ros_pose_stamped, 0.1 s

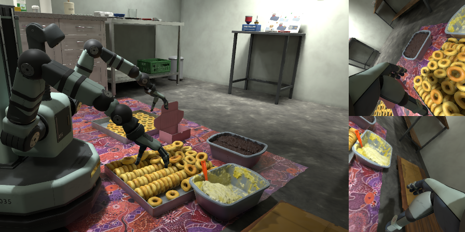R 541 -250 385, 0 0 -100, 100 7 0, 81, tips 13 -10 103, 18 89 104, 3 90 105, -11 90 102. L 508 394 385, 0 0 -100, -82 -57 0, 81, tips 13 10 103, 18 -89 104, 3 -89 105, -11 -90 102. Base. Camera 637 -1082 834, -3 95 -31, 100 4 4
right_pose: {position: {x: 0.5412, y: -0.2496, z: 0.3853}, orientation: {x: -0.682, y: -0.731, z: -0.002, w: 0.001}}
right_gripper: {position: 0.0806}
right_thumb: {thumb_x: 0.0125, thumb_y: -0.0104, thumb_z: 0.1033}
right_index: {index_x: 0.0177, index_y: 0.0890, index_z: 0.1043}
right_middle: {middle_x: 0.0033, middle_y: 0.0896, middle_z: 0.1053}
right_ring: {ring_x: -0.0106, ring_y: 0.0899, ring_z: 0.1022}
left_pose: {position: {x: 0.5085, y: 0.3940, z: 0.3851}, orientation: {x: -0.885, y: 0.466, z: -0.001, w: 0.001}}
left_gripper: {position: 0.0806}
left_thumb: {thumb_x: 0.0126, thumb_y: 0.0103, thumb_z: 0.1033}
left_index: {index_x: 0.0177, index_y: -0.0890, index_z: 0.1043}
left_middle: {middle_x: 0.0034, middle_y: -0.0895, middle_z: 0.1053}
left_ring: {ring_x: -0.0106, ring_y: -0.0901, ring_z: 0.1021}
base: {forward: 0.0000, left: 0.0000, turn_left: 0.000}

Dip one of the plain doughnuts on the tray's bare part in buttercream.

right_pose: {position: {x: 0.5412, y: -0.2498, z: 0.3853}, orientation: {x: -0.683, y: -0.731, z: -0.002, w: 0.001}}
left_pose: {position: {x: 0.5085, y: 0.3940, z: 0.3853}, orientation: {x: -0.885, y: 0.466, z: -0.001, w: 0.001}}
base: {forward: 0.0352, left: -0.0506, turn_left: 0.016}
